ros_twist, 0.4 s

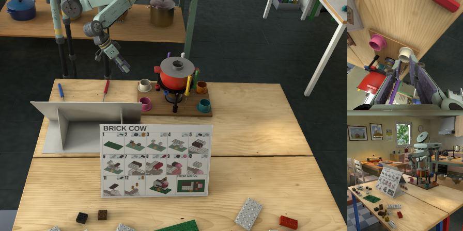R 649 293 142, 11 58 -81, -93 -24 -30, 21. Base. Camera 1950 341 1139, -69 12 -71, 8 99 9

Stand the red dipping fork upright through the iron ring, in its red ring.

twist: {linear: {x: 0.013, y: -0.108, z: -0.034}, angular: {x: -0.30, y: 0.75, z: -1.36}}
gripper: {position: 0.021}
cmd_vel: {linear: {x: 0.000, y: 0.000}, angular: {z: 0.000}}
